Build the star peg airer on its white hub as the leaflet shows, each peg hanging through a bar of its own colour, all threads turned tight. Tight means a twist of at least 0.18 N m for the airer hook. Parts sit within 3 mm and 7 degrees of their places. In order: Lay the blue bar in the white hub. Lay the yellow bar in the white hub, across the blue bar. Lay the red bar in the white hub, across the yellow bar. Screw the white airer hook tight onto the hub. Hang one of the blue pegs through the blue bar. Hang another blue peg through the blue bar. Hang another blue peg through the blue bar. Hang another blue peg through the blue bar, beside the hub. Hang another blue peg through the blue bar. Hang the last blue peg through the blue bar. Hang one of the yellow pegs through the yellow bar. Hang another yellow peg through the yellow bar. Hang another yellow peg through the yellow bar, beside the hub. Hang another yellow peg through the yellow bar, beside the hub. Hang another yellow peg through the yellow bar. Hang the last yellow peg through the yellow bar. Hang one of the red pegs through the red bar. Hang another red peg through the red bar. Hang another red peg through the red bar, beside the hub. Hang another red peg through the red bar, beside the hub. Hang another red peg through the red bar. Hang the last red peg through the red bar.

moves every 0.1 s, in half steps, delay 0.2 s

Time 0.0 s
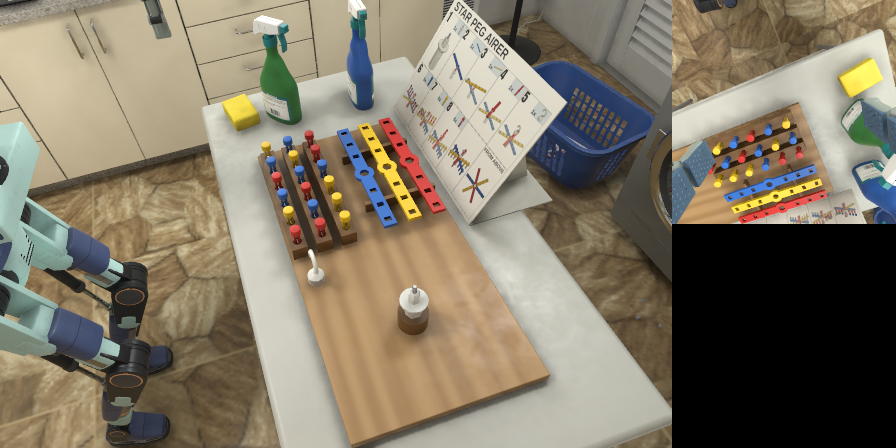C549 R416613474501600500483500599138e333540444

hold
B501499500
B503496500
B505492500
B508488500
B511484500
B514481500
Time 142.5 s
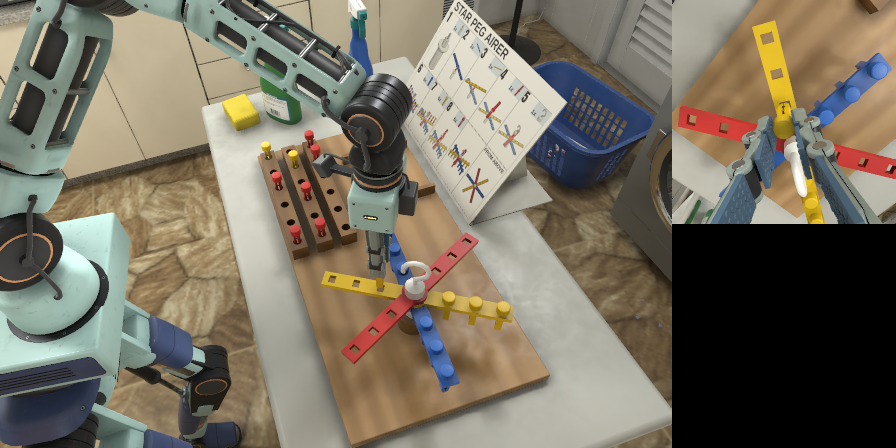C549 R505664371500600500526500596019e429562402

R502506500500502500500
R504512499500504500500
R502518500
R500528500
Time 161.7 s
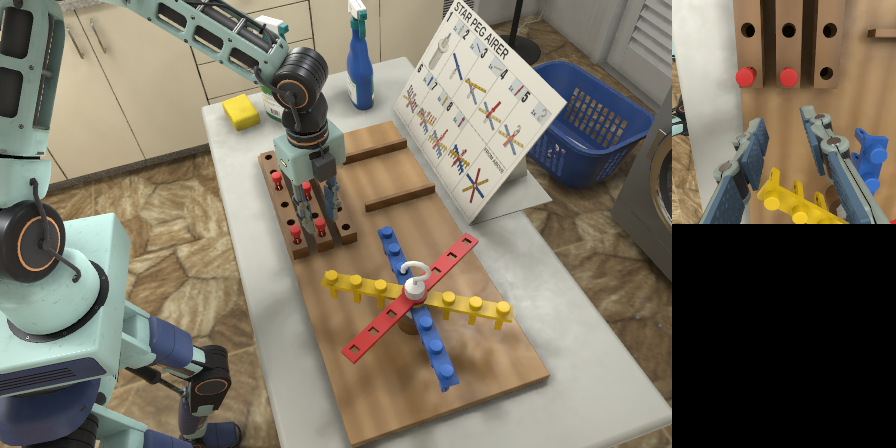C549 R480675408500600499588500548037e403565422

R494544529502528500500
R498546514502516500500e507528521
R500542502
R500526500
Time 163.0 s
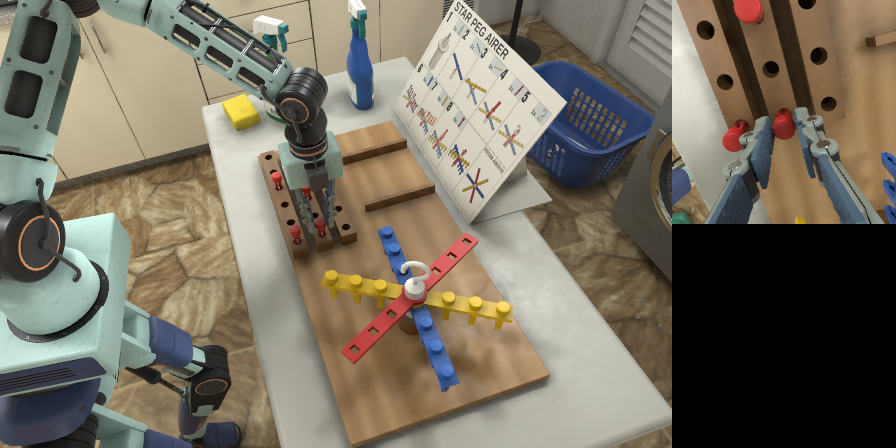C549 R479688415500600500596500529020e404573429

hold
R500482500
R500450500
R501428490500506500500
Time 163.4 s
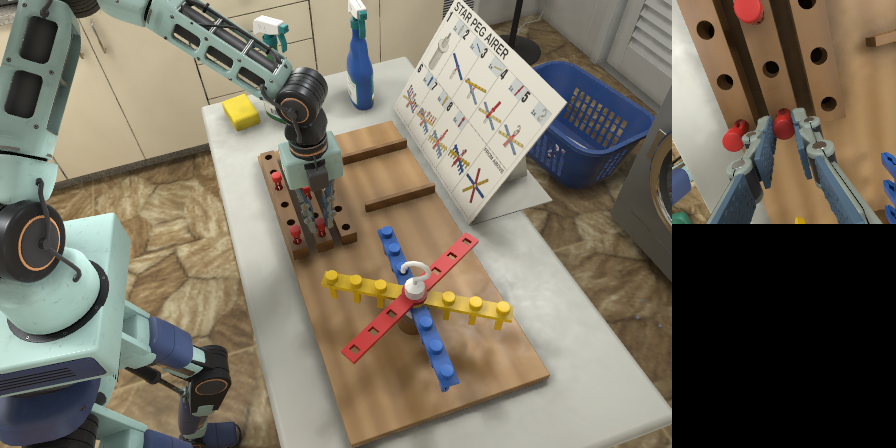C549 R479686415500600500596500529019e404573429

R506420471500516500500e483472480
R511430450500526502500
R516446431498532502500
R519460420498534500500
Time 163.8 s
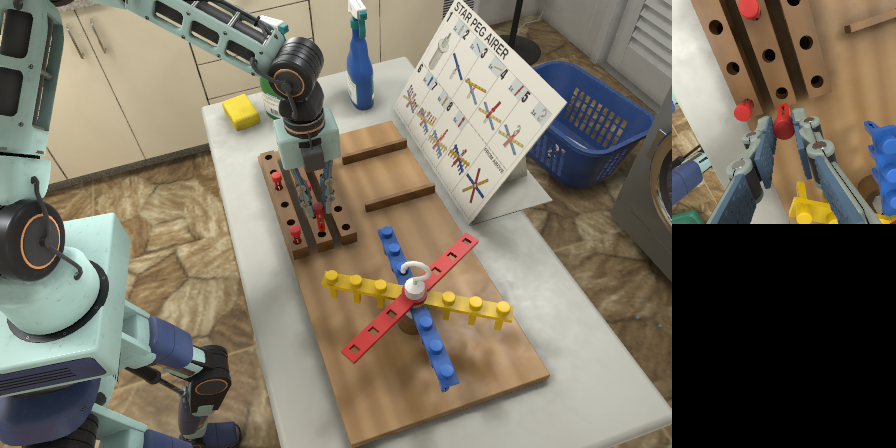C549 R480670408500600500598499518019e400566424

R519470420500536500500
R517476423500536500500e531500489
R517478423498534500500e533504491
R517480423498534500500e537504489
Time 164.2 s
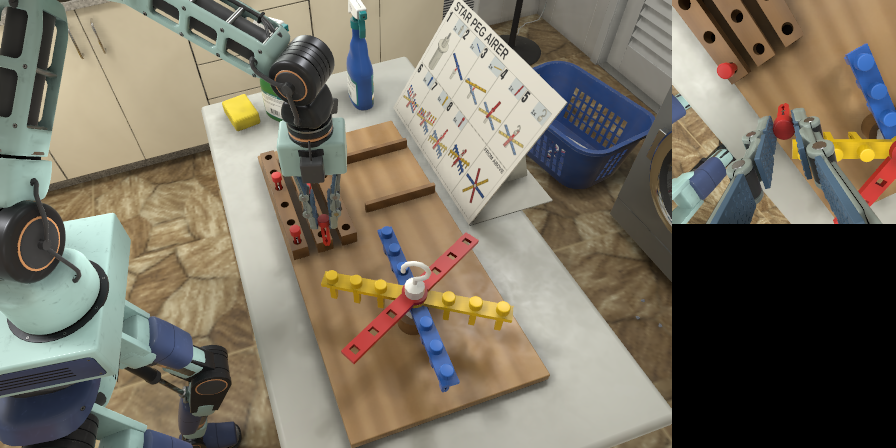C549 R483663393500600501600500495019e404564421

R517482425500534500500e538504486
R517484425500534500500
R517484423498534500500
R517486423498534500500
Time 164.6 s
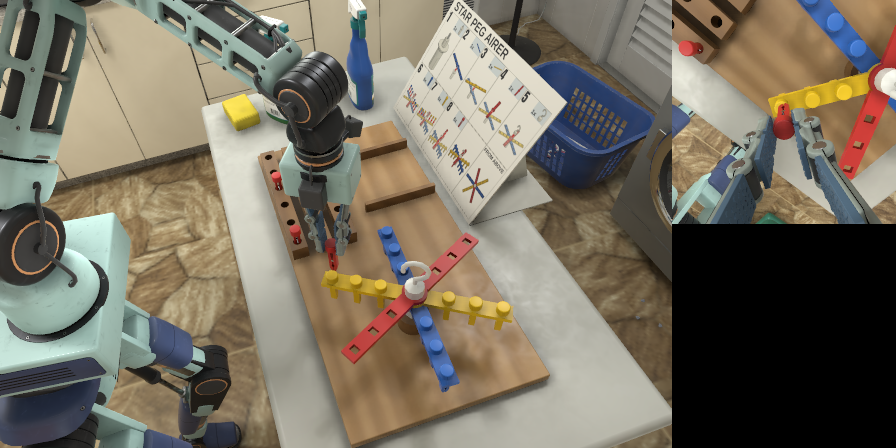C549 R487658374500600500594500465019e415564417

R518488418500534500500
R518494416500534500500
R519502412498534498500e558518471
R517514423498530498500e557524473
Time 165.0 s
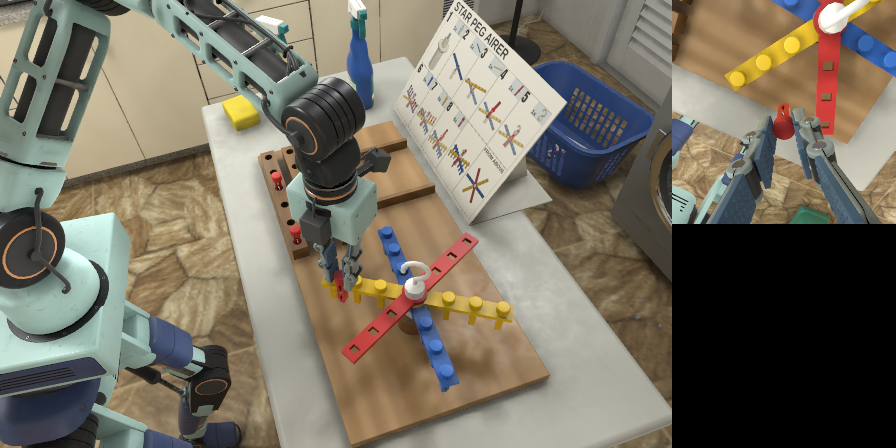C549 R490656358500600501583501445019e423565412

R512530446500522500500e546524481
R506530473500514498500
R503514492498506498500
hold
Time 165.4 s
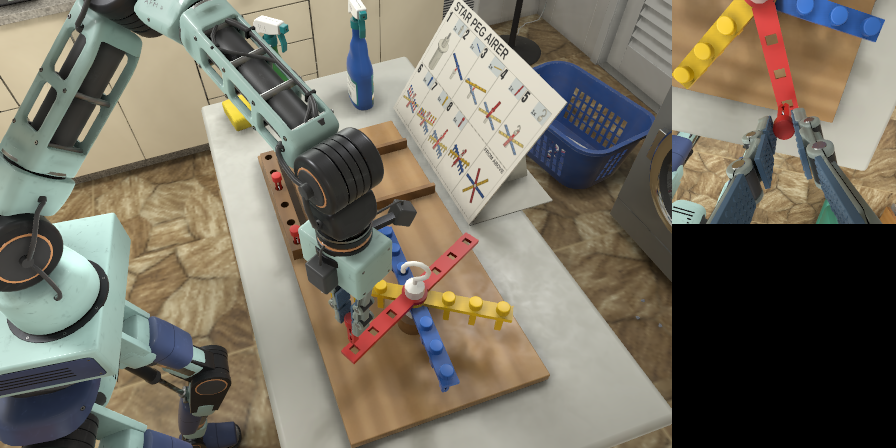C549 R493660343500600501571501429019e435570406

hold
hold
R498506500
R496512503
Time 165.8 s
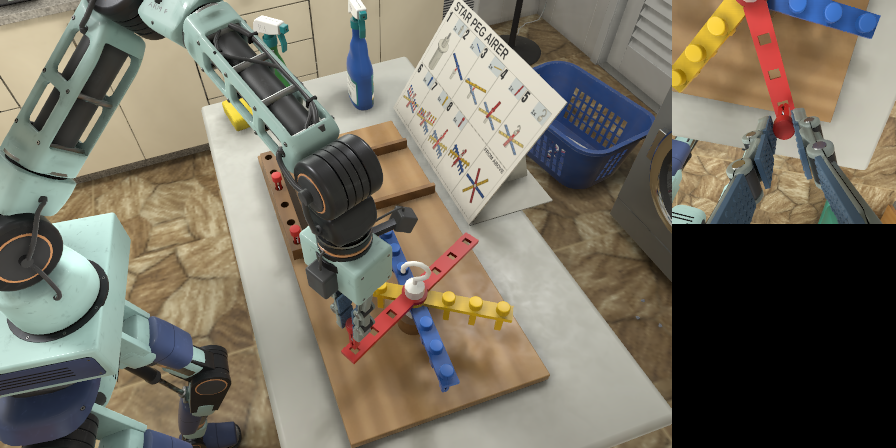C549 R494661343500600500570500428019e435571406

R498518502
R500524500
R500534498
R500540498
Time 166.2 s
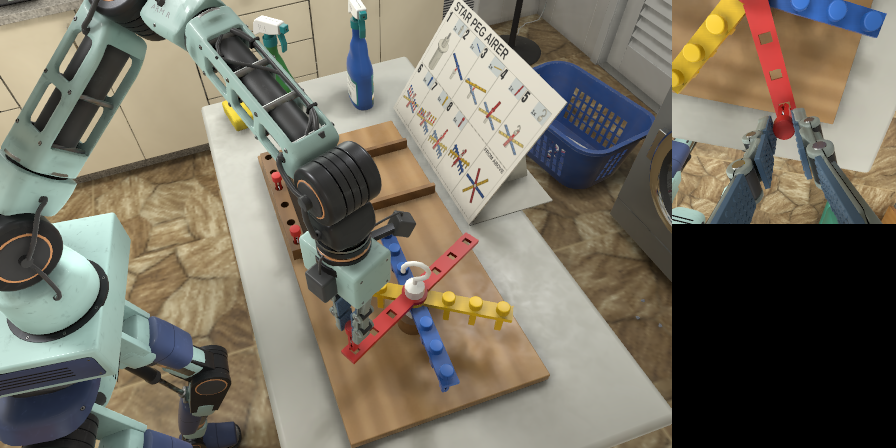C549 R493665343500600500570500428019e436572406

R500542500
R498542500
R500532500
R500522500
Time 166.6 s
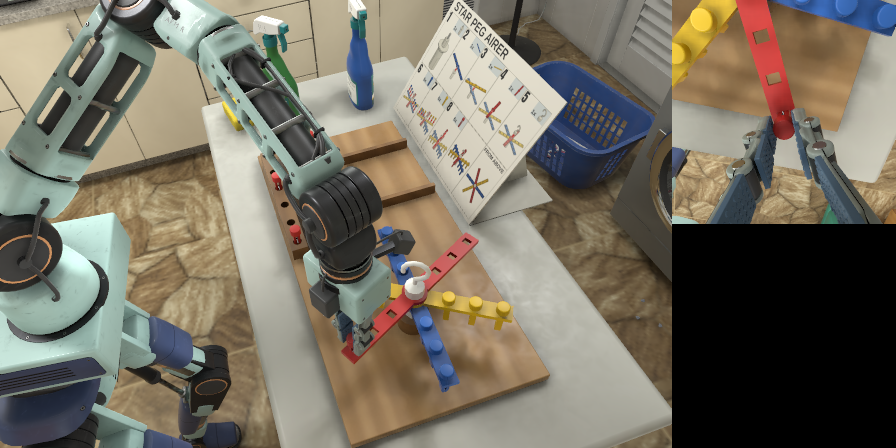C549 R493673343500600500570500428019e439574406

R500510500
hold
hold
R500500500500500500516
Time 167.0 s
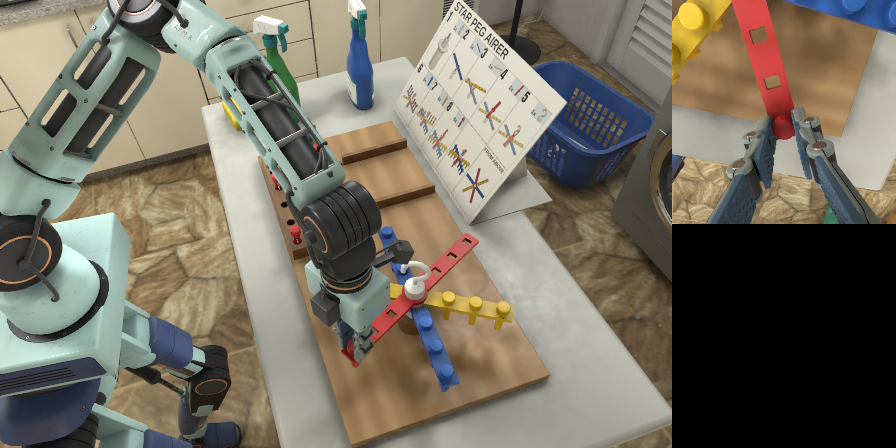C549 R493677343500600500570500428019e440576406

hold
hold
hold
R500494500
R498468502500494500500e488490502
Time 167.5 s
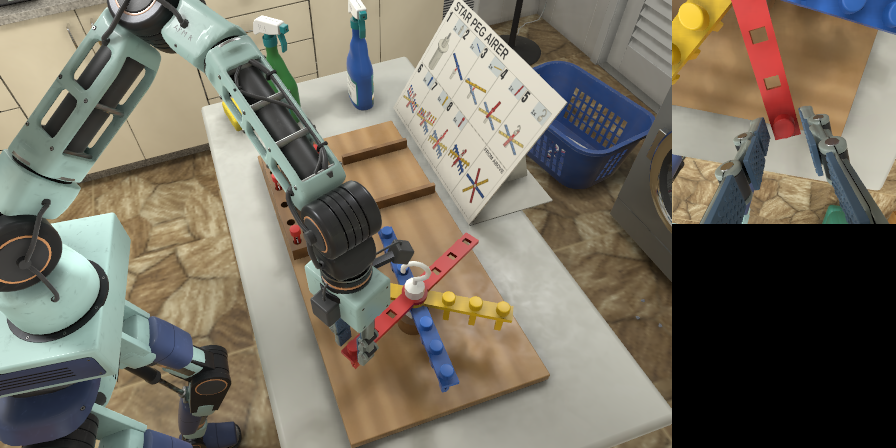C549 R493677343500600500570500428036e440576406

R496442511500486500500e473476506
R484442541500478500500e452466517
R474462569500470500500e436466530
R468488582500466502500e432476534
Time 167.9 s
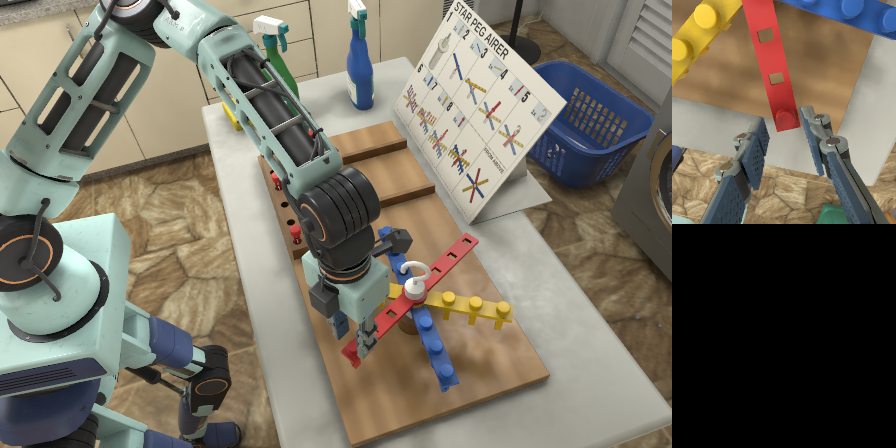C549 R492669345501600500575499433036e434571408

R466504584500464502500e436482532
R467512580500464502500e440486529
R469512575500466502500e445488524
R469512575502466500500e444488520
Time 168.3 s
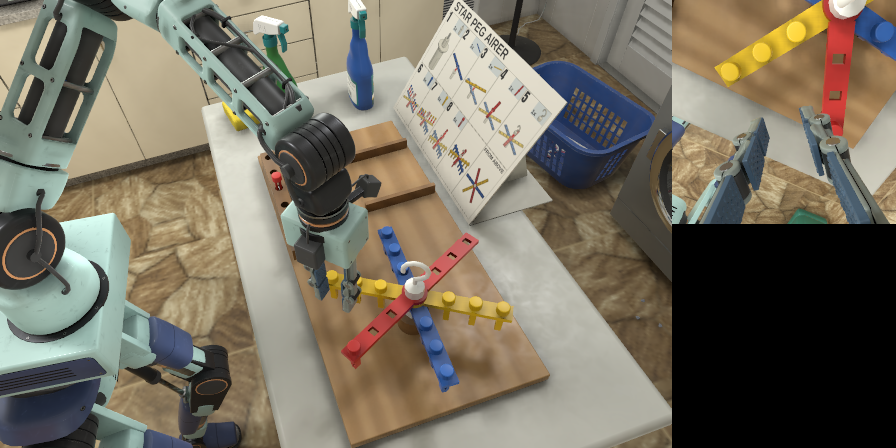C549 R486667363500600499589499455036e419566416

R469510577502464500500
R469510575500464502500
R469512575500466502500
R469516577500466500500
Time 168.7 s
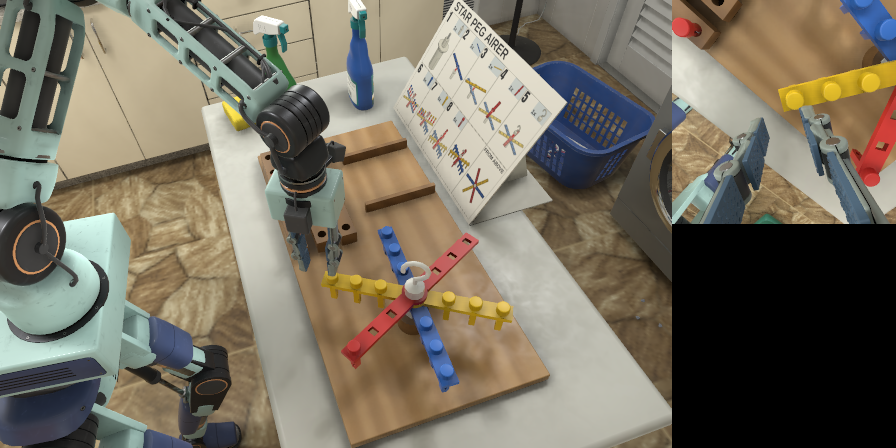C549 R480669378501600500597499477036e410564419

R469518579500466500500
R469524579502466502500e462502514
R467532580502466502500
R471546567500468500500
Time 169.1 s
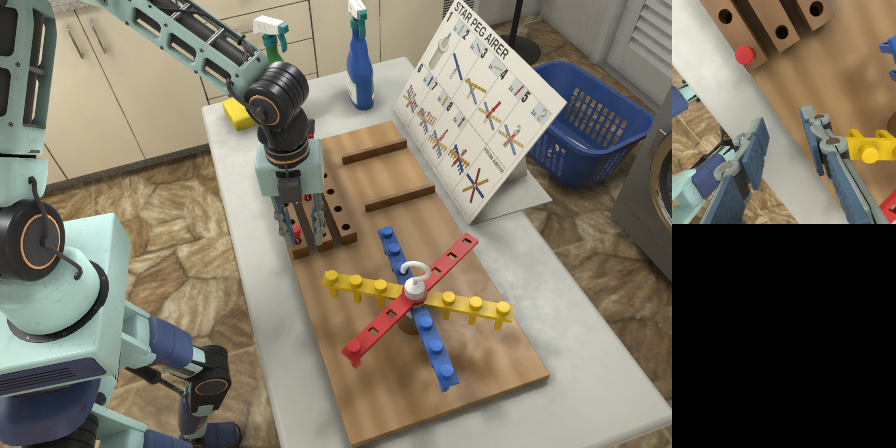C549 R473672395500600499600500504036e399563422

R479556550500474500500
R490554526502486500500
R497544507
R500524500
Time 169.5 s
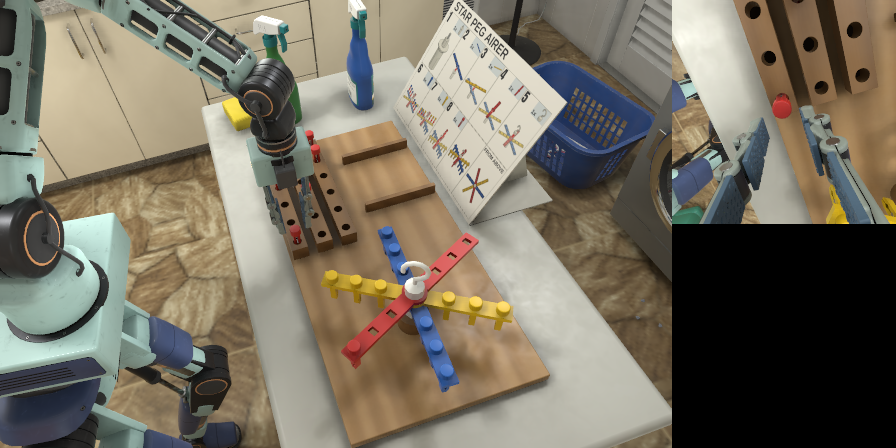C549 R467682410500600499596500527036e394566425

R502506500
R500500500
hold
R500500500500500500464
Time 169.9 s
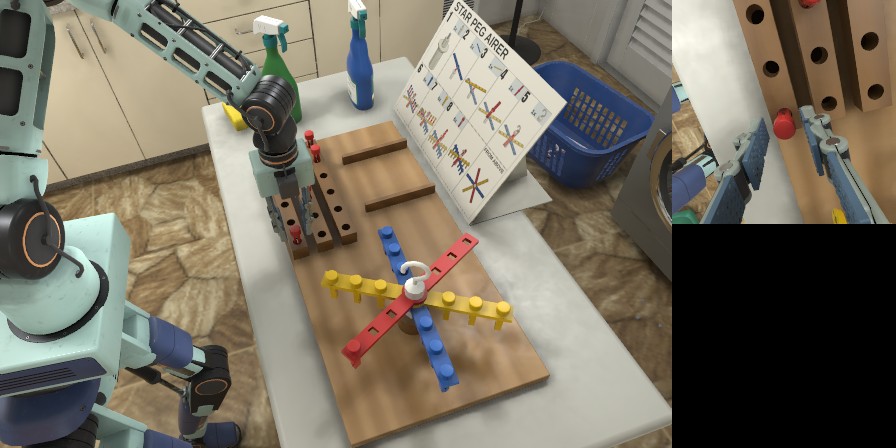C549 R467688411500600500596500529036e396568427

hold
hold
hold
hold
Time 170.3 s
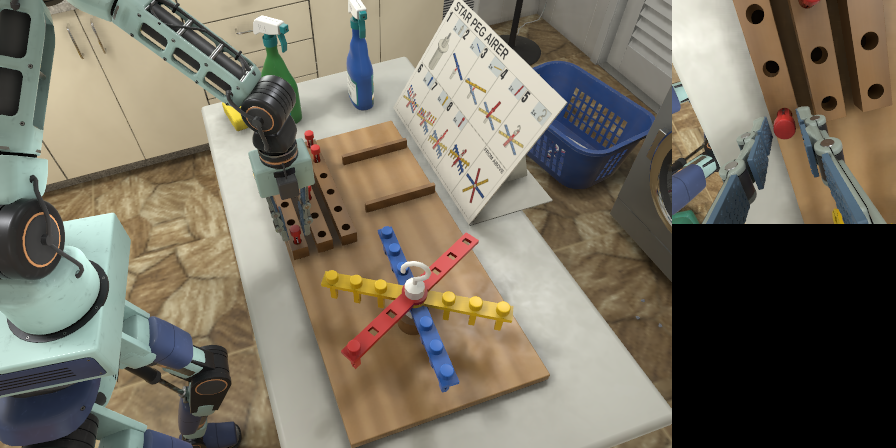C549 R467688411500600500596500529020e396567427

hold
R500494500
R500468500e483490494
R502438498e474478486
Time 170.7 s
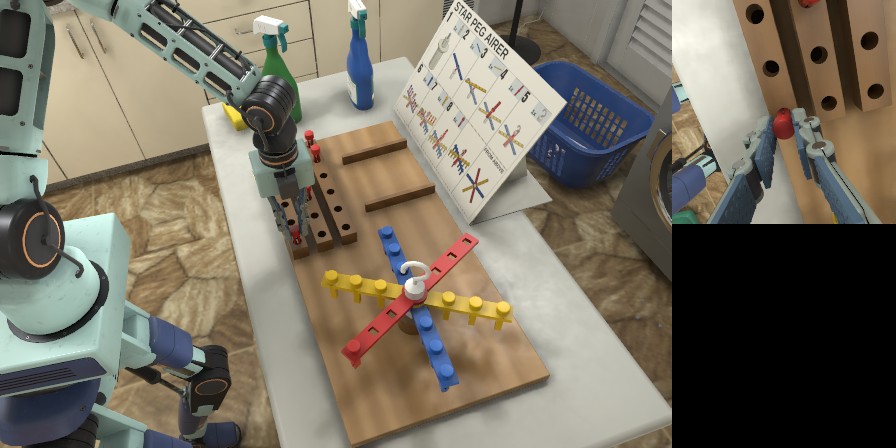C549 R467688411500600500596500529019e396567427

R510422484500510500500e479474479
R519424467500522502500e493478481
R531438449500530502500
R537454438498534500500
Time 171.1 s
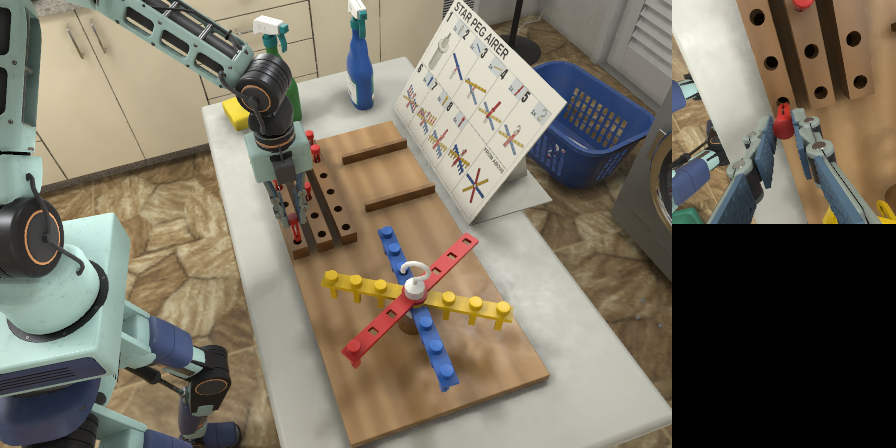C549 R468676409501600500597499526019e392563424

R540466431498536500500
R540472431500536500500
R539476434500534500500
R537478436500534500500
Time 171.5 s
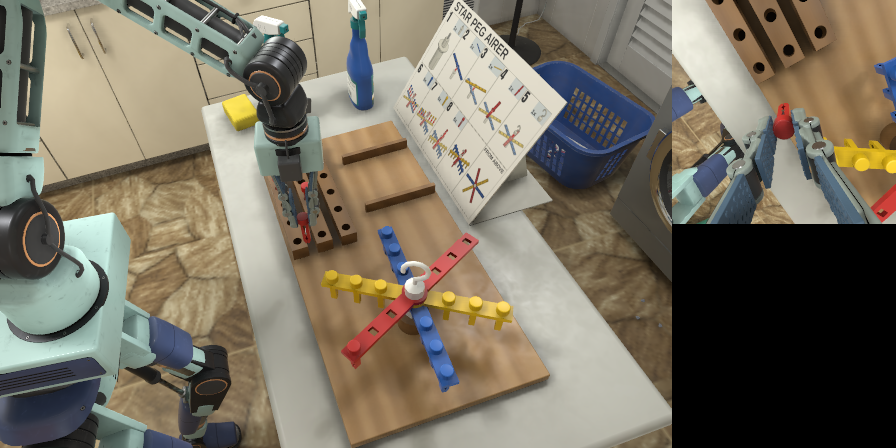C549 R475665397500600500600500502019e397561421

R537480436498534500500e548514495
R537482436498534498500e550518495
R537486436500534498500e551514490
R537486434500534500500
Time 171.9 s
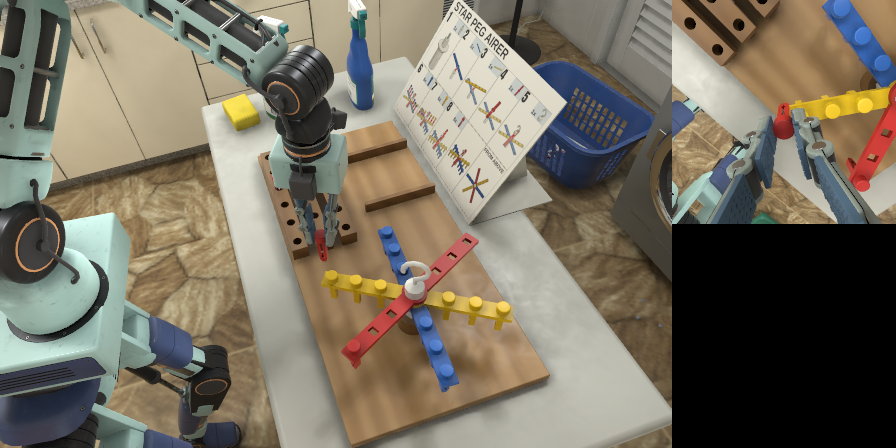C549 R484659380499600500596501472019e411564418

R538488432500534500500
R540490431500534498500
R544496427500534498500
R542506427500532500500
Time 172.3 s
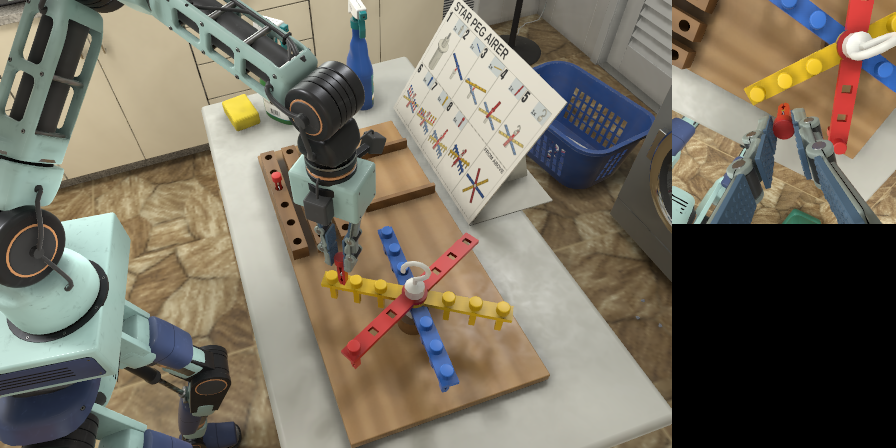C549 R491657367499600500587501451019e420566414

R532522443498528500500e556532480
R519532465498520498500e537530492
R508524487e516516500
R501508496500502498500
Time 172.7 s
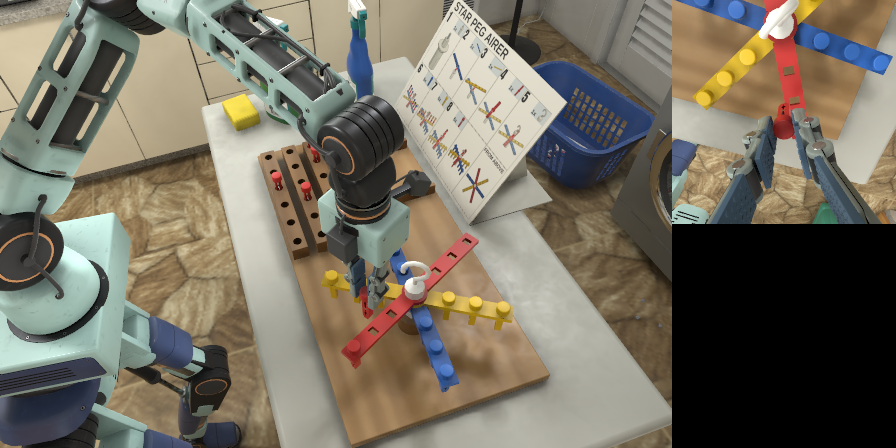C549 R500658352499600500573501431019e434571408

hold
hold
R500504502
R500510502500502500500
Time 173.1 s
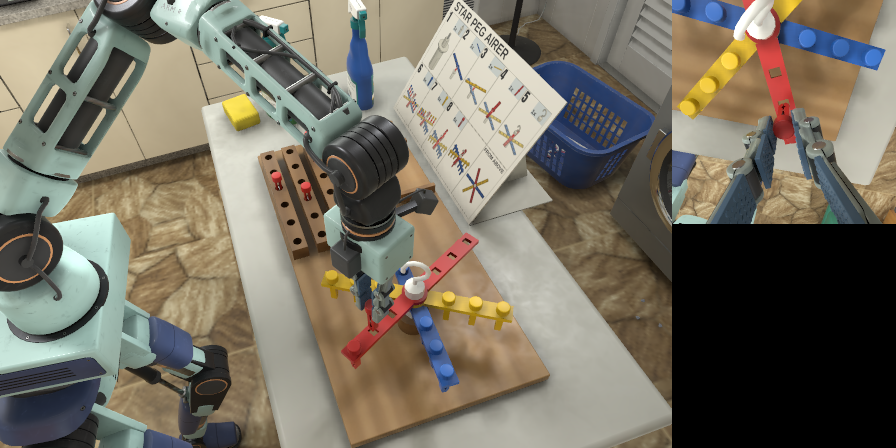C549 R501661350500600500570500428019e436573408

R498518500
R498524500
R500532500
R502540500
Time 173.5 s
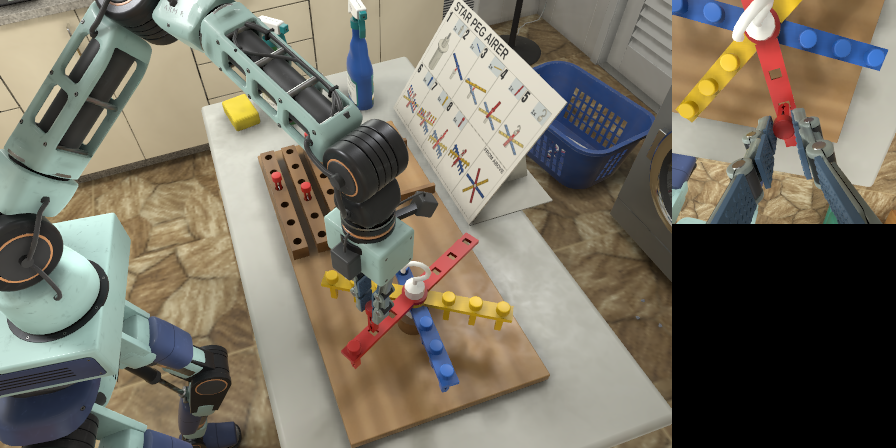C549 R500664350500600500569500428019e437574408

R500542500
R500542500
R500532498
R500522500e507514505
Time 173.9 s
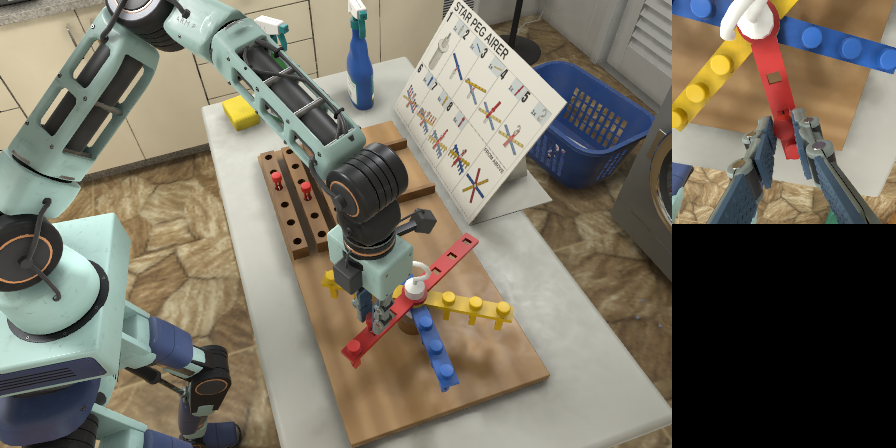C549 R501672351500600500569500428019e439576408

R500510500
hold
hold
R500500500500500500517
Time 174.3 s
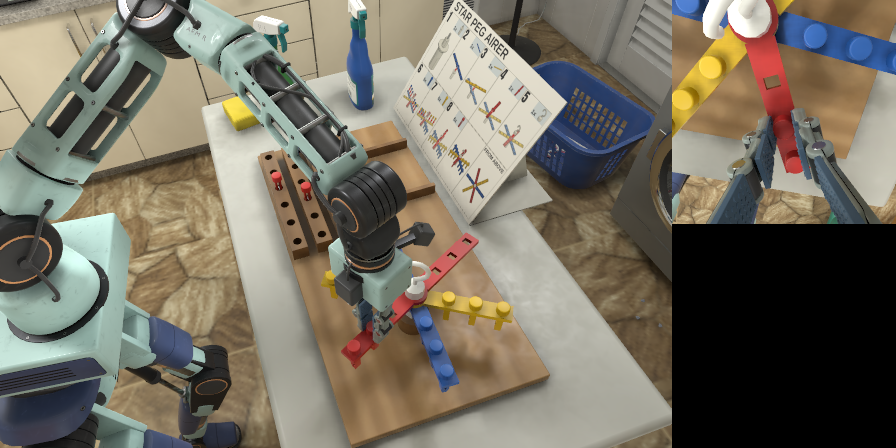C549 R501677350500600500569500428019e441579409

hold
hold
hold
hold
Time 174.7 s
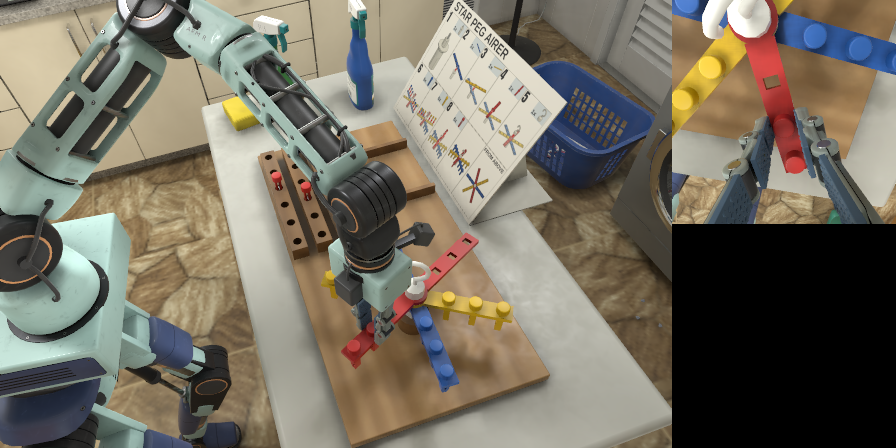C549 R501677350500600500569500428030e441579409

hold
R498482502500498500500
R499452504500494500500
R493438523500486500500
R482450555500478500500
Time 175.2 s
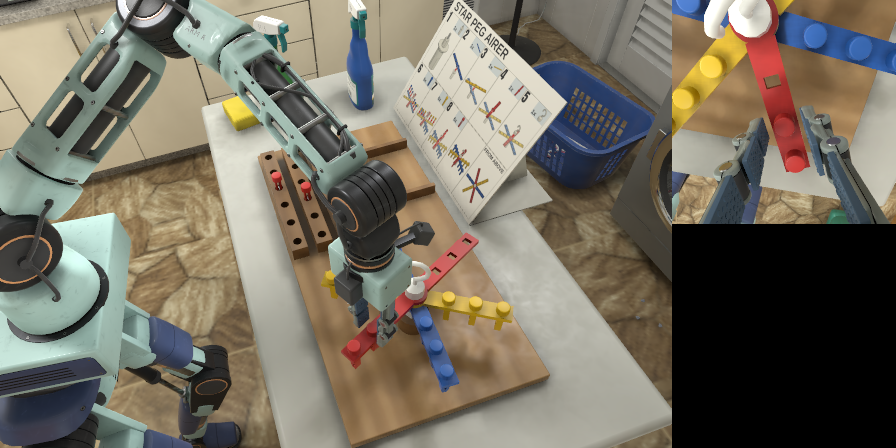C549 R500674351500600500570500429036e439577409

R472474583500474502500e439478539
R469494592500472502500e438490544
R467508594500468500500e437490540
R465512594500468500500
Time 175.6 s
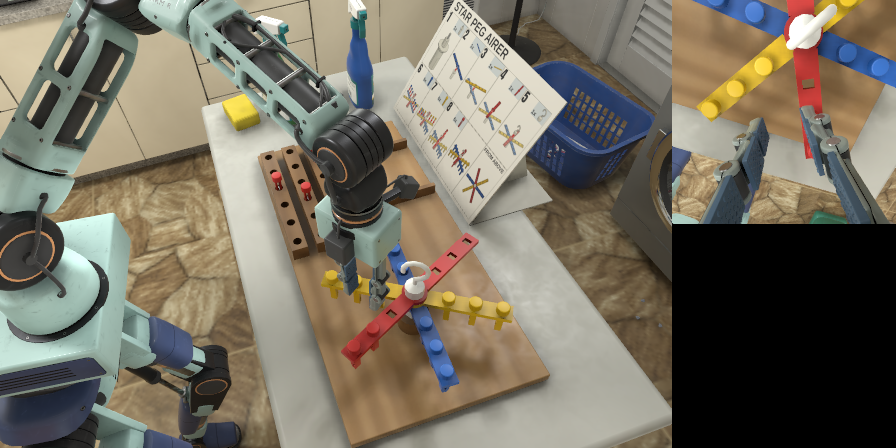C549 R497665362500600500579500439036e430572413

R468510598500466502500
R468510596500466502500
R468510596500466502500e443496523
R468510596500466500500e447500522
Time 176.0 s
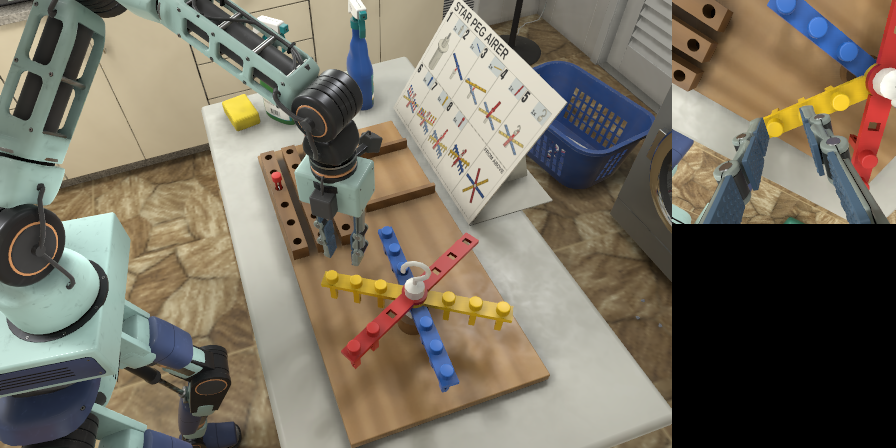C549 R489667385500600500593500464036e412569422

R468512596502466500500e450500518
R467512594502466502500e456500515
R467512594500466502500e458502514
R468516596500466500500e460506514
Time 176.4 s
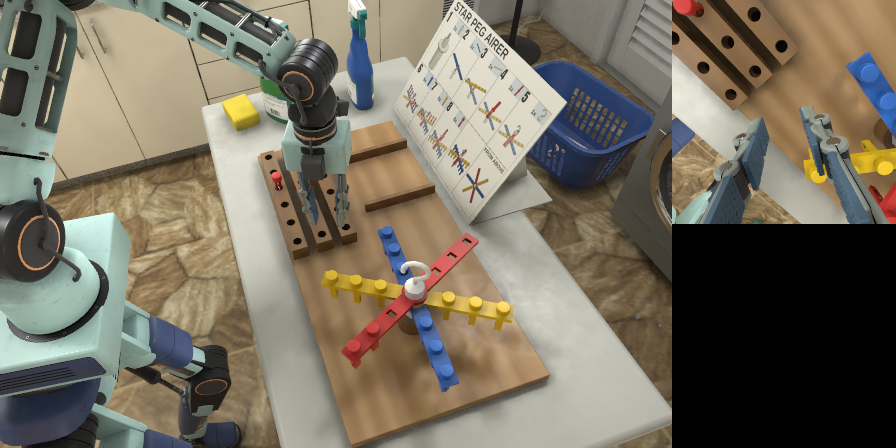C549 R483670404500600499599500486036e403569426

R469522593502468500500e466510515
R469528592502470500500e472514516
R472538581502474500500e480518517
R479550560502478500500e492524517
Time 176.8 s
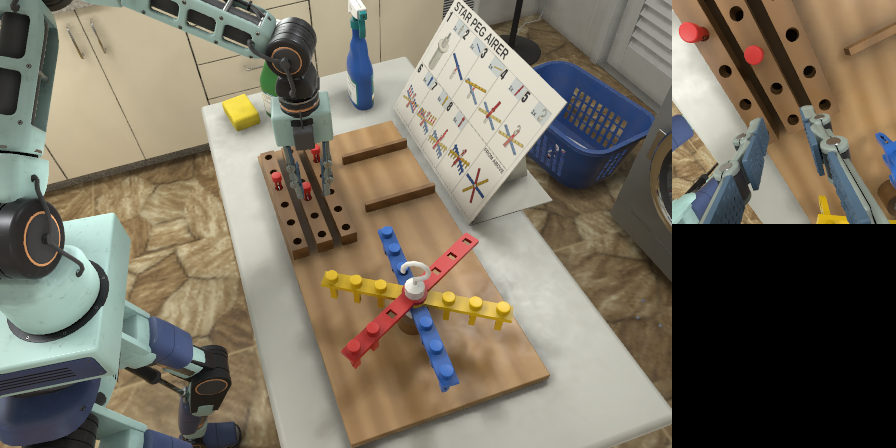C549 R475674428500600499599500515036e393571431

R489552536502484500500
R494550515
R498534502
hold
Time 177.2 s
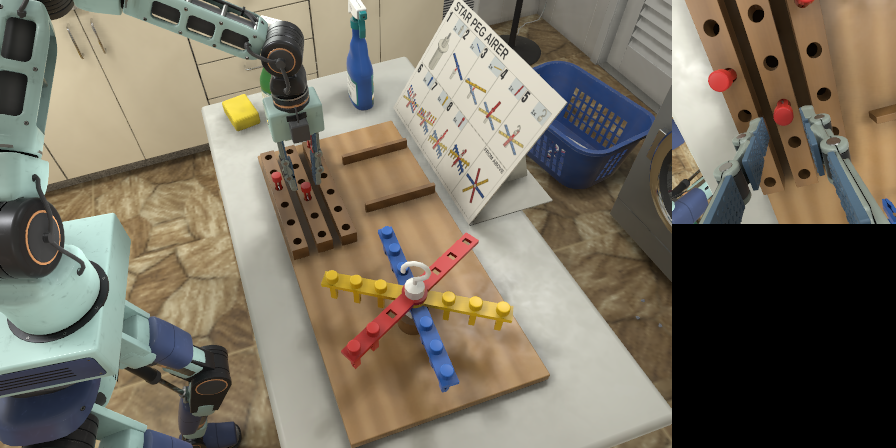C549 R471685440500600500596500529036e392577434

R500502498
hold
R500500500
R500500500500500500464
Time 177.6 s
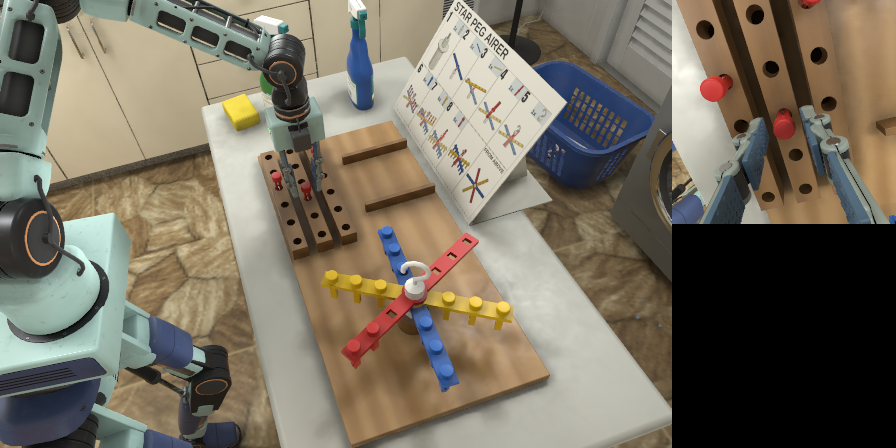C549 R471688439500600500596500529036e393577435

hold
hold
hold
hold
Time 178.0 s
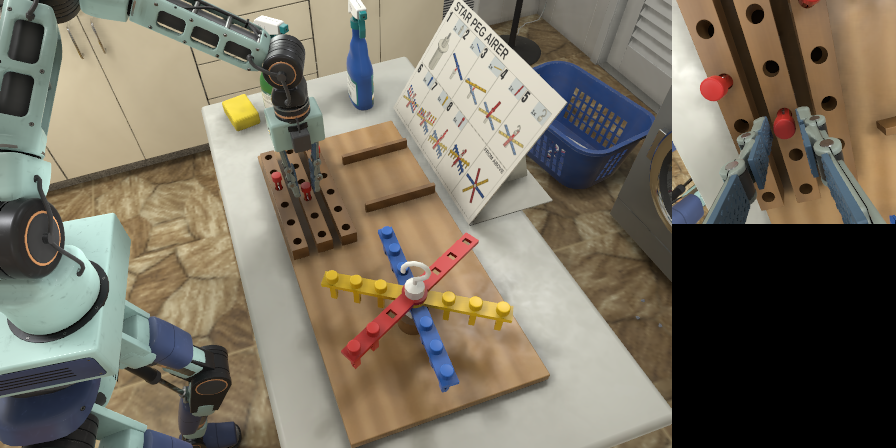C549 R471688439500600500596500529020e393577435

hold
R500480502
R500448502
R506426489500506502500e489470481
